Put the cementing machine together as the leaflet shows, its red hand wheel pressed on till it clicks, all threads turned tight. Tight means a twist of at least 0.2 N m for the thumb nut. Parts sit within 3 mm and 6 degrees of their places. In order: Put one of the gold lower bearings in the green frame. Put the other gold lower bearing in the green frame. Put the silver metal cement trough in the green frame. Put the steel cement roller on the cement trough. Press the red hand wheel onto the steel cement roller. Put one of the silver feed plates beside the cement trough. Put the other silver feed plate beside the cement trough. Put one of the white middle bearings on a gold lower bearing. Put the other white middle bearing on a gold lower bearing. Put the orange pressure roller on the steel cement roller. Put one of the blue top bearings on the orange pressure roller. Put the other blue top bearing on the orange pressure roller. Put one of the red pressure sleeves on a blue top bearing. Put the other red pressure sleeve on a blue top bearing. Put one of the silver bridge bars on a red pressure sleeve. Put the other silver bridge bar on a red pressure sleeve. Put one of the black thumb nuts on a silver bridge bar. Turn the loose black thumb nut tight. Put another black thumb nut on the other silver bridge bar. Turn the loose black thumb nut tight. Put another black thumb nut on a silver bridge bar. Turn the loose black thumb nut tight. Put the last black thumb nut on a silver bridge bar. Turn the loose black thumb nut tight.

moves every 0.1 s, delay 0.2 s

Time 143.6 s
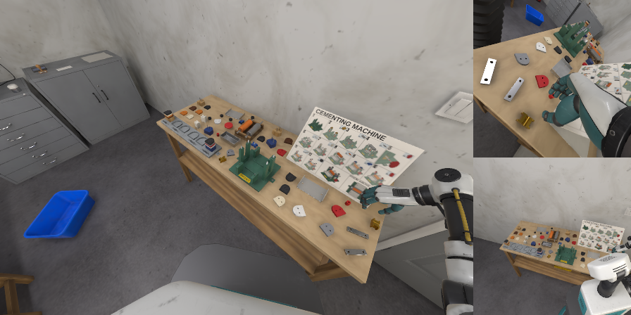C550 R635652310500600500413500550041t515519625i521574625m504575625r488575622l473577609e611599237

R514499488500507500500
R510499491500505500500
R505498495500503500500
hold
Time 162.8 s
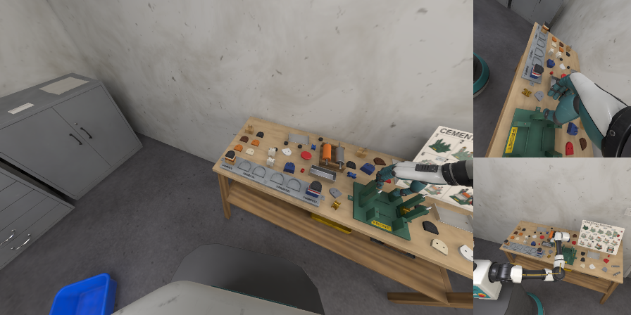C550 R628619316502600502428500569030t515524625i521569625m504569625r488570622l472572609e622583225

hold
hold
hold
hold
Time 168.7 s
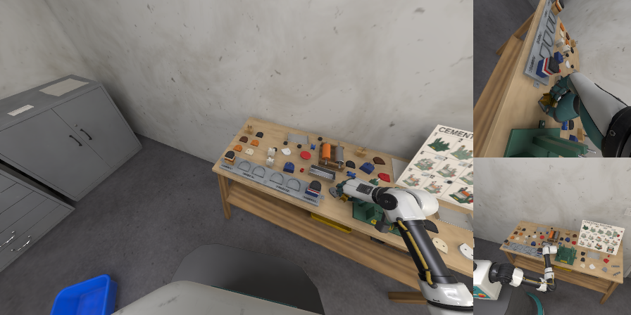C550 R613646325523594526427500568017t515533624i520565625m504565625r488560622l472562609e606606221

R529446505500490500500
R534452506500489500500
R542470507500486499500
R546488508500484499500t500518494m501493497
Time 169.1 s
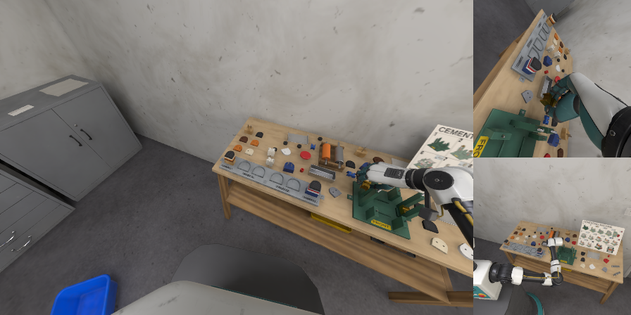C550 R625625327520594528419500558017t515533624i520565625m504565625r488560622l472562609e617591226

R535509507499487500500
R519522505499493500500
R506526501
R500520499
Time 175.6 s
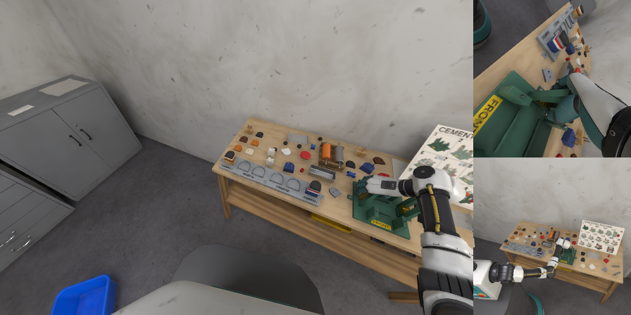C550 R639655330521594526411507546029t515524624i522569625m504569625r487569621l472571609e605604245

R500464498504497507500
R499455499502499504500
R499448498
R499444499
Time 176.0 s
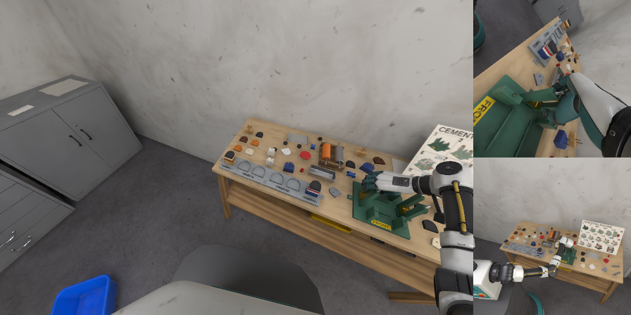C550 R639643330511594531409497542030t515524624i522569625m504570625r487569621l472571609e609598244

R499447499
R498465499
R498485499
hold
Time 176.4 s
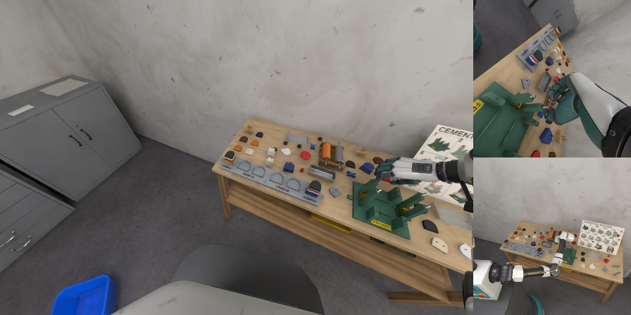C550 R639624330511594531410497542030t515524624i522569625m504570625r487569621l472571609e614592242

hold
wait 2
Rt500499500i499503501m500499500
Rt500490502i498513503m500490494r501494497l501499500
Rt500477502i496525502m501478477r501481484l503485495
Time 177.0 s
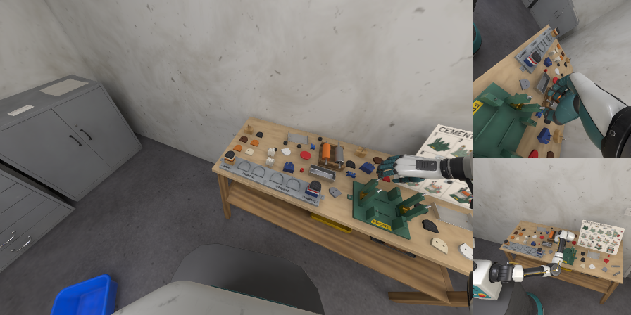C550 R639624330511594531410496542030t515524624i521569625m504570625r487569621l472571609e614592242

Rt500469499i495531498m502478462r502471464l506472480
Rt500473497i495524496m502487460r502479455l506469458
Ri497513496m501495473r502490464l502483460
Rm500497490r501499480l501496472
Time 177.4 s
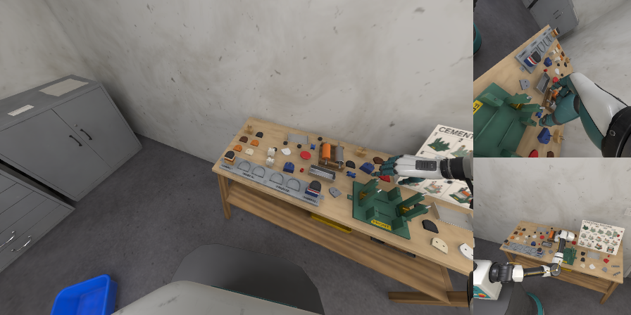C550 R639624330511594531410496542064t515495625i516601625m506545588r489541587l478543588e614592242

Rm500499495l501501492
Rm500500497r500500496l501500496
hold
B501503500
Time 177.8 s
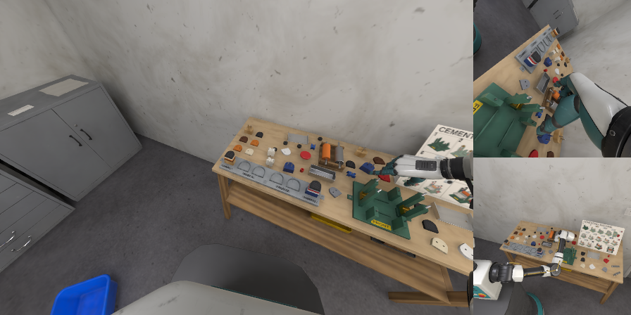C550 R639624330511594531410496542071t515488623i515603625m506544575r490540567l479539562e614592242

B503513500
B507527501
B509536501
B508533501
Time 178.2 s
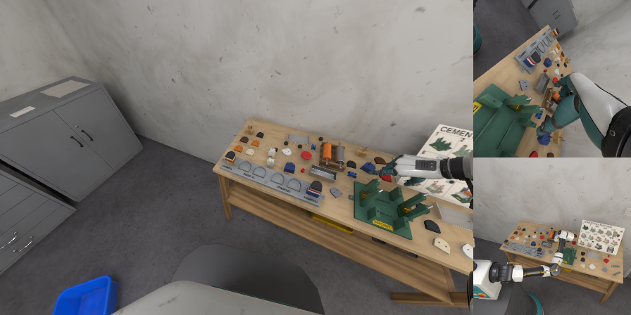C550 R638624330510594532410495543071t515488623i515603625m506544574r490540566l479539560e611592243

B505520501
hold
hold
hold
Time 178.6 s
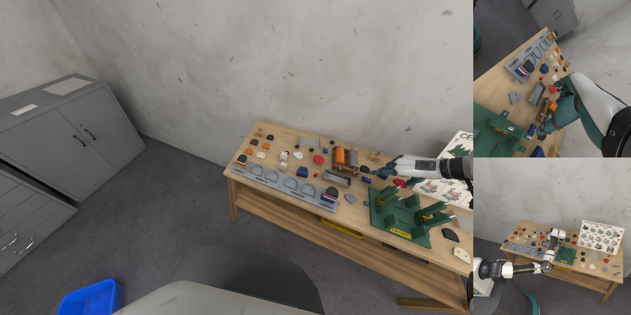C550 R641623329511594531410497542071t515488623i515603625m506544574r490540566l479539560e618591241

hold
hold
hold
hold
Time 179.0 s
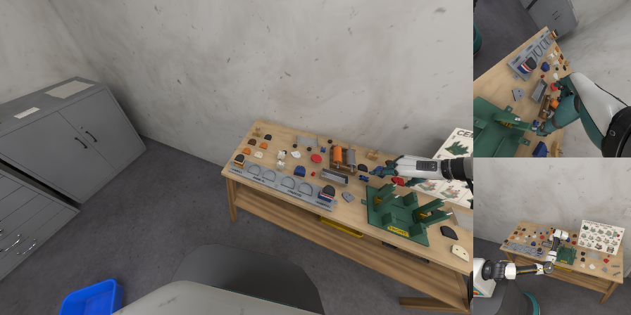C550 R639624330511594531410496542071t515488623i515603624m506544574r490540566l479539560e613592243

hold
hold
hold
hold
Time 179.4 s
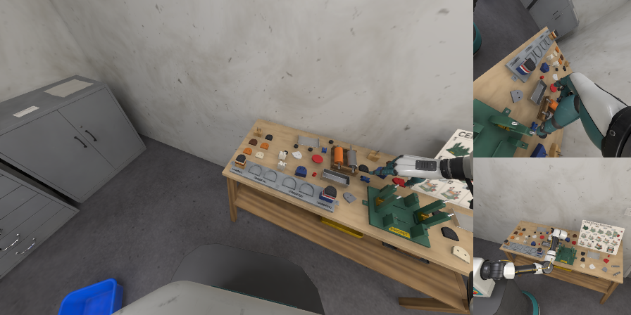C550 R639624329511594531410496542071t515488623i515603624m506544574r490540566l479539560e614592242

hold
hold
R495503503499508502500t500506501i500496501
R491507508498515503500t500517502i500488501
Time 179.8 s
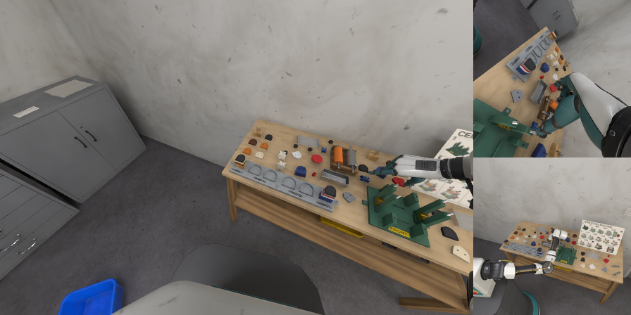C550 R639624330511594531410496542071t515488623i515604624m506544574r490540566l479539560e614592242

R488510510498520504500i500488500
R488510511498521504500t500513500i500492499
R489511511498521504500t500511499i500492499
R489510511498521504500t500512500i500487500
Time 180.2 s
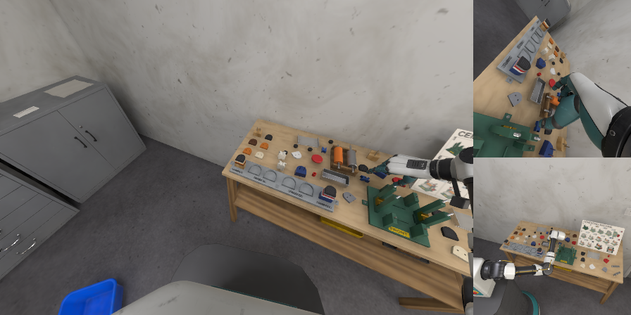C550 R636628333513596526422494562048t515504625i515590625m506544574r490540566l479539560e612595240

R489510511498521504500t500513500i500487500
R488510511499521504500t500511500i500488500
R488510511498521504500t500509500i500488500
R489510511498521504500t500508500i500488500
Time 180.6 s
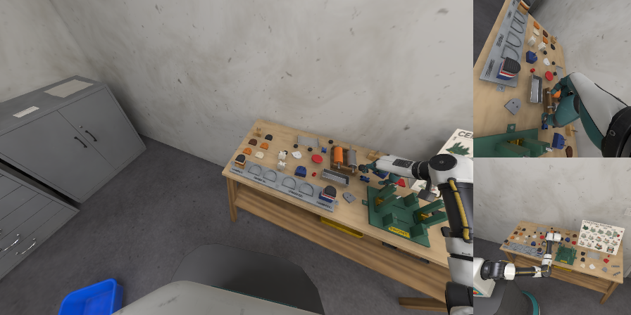C550 R632633337513597519443492582027t515518624i515576625m506544574r490540566l479539560e608601239

R489510511498521505500t500508500i500495500
R489511511498521504500t500503500i500495500
R489511511498521504500t500504500
R489510511498520504500t501503499i501494499
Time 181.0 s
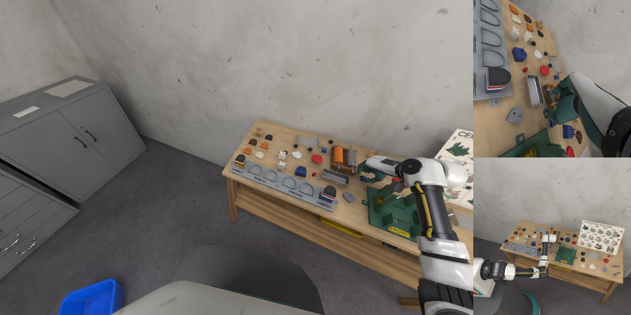C550 R629637341511599513468491594014t515527624i515567625m506544574r490540566l479539560e602609242

R489510511498520504500t501516496i502484495m500500498r500501498l500500498
R489510511498521504500t500505499i500494499m500499500r500501500l500501499
R489510511498521504500t501511497i501490497m500500498r500501498l500501498
R489510511498521504500t499492502i498510503m500500501r500500501l500500501
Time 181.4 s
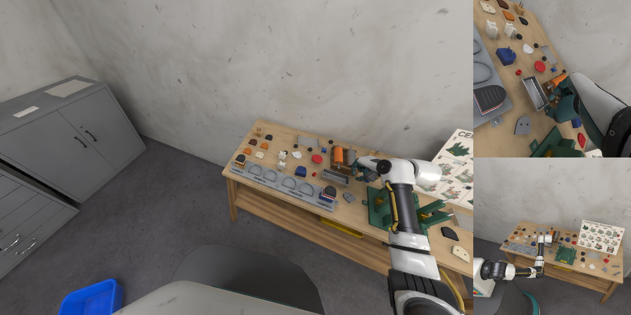C550 R625642346508599507496493600000t516537622i517554623m506544573r490540565l479539559e592615248

R489510510497520504500
R489510510497520504500m500500502
R490510510498520504500
R491509509498519503500
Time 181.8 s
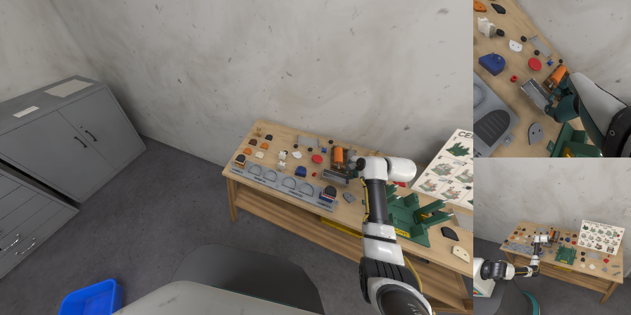C550 R621647350503600502523497597008t515530624i515563625m506544574r490540566l479539560e583619255

R494505506499512502500
R496501503499506500500
hold
R499498499
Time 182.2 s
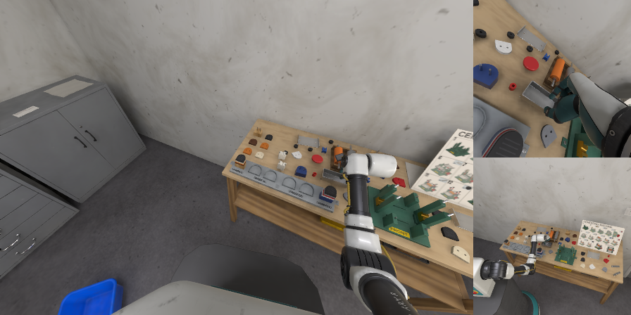C550 R619650352500600500540500591010t515529624i515564625m506544575r490540566l479539560e577620259

hold
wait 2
R499513499501502500500
R499527499501504501500
R498533498
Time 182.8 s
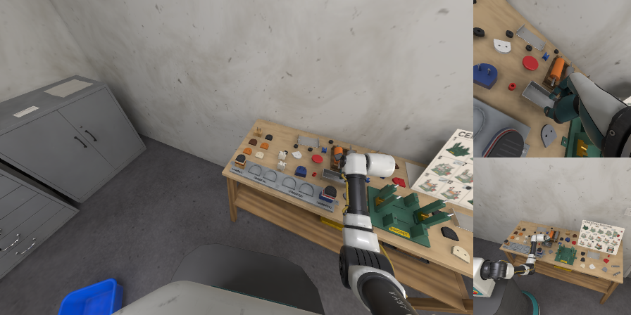C550 R619650352500600500541500591010t515529624i515564625m506544575r490540566l479539560e576620259

R498526499500502500500
R499519499
R499514499
R499507499
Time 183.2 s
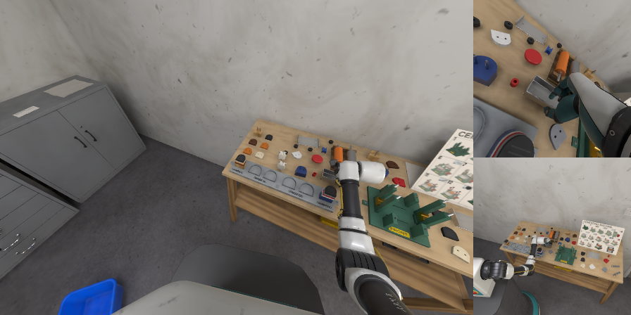C550 R619662352499600500544500590010t515529624i515564625m506544575r490540566l479539560e574622259

hold
hold
hold
hold
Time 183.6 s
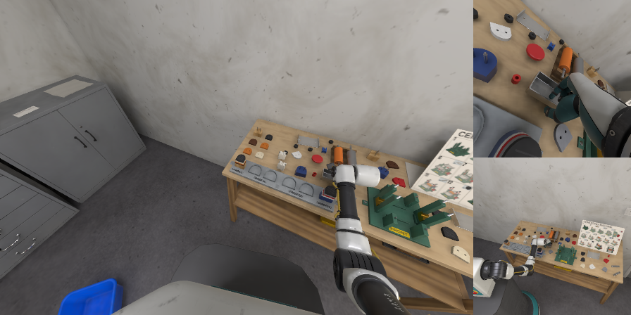C550 R619665352500600500544500590010t515529624i515564625m506544575r490540566l479539560e573622258

Rt500505500i500495500
hold
Ri501494500
Rt500504500i501494500
Rt500504500i501494500
Rt500504500i500494500
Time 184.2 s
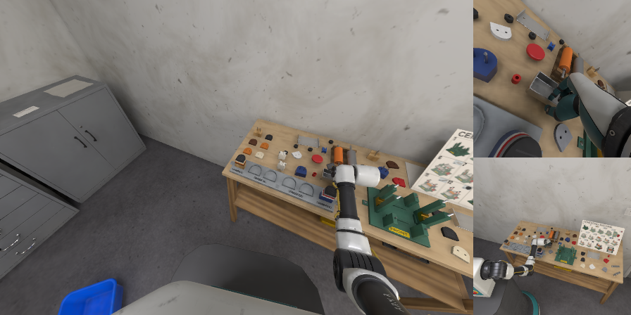C550 R619665352500600500544500590002t515534624i516558626m506544575r490540566l479539560e573622258

Rt500504500i500499499
Rt500504500i500500499
Rt500504500i500501499
Rt500504499i501492498
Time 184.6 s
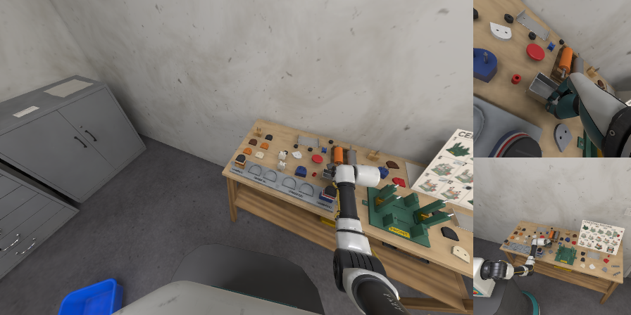C550 R619665352500600500544500590000t515538625i516554626m506544575r490540566l479539560e573622258

Rt502513495i503484494m500500497r500500498l500501498
Rt502521491i504476490r500500497l501500497
Rt503523490i505476489m500500497
R499496500m500500497r500500497l501501497
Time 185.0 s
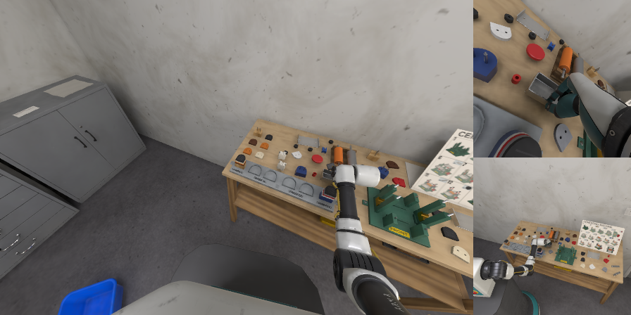C550 R619665352500600500544500590000t515539624i517551626m506544572r490540564l479539558e573622258

R499488500i504477489m500500497r500500497l501500497
R498477500m500500497
R496464501500498500500m500500497r500500497l500500498
R494459502500496500500
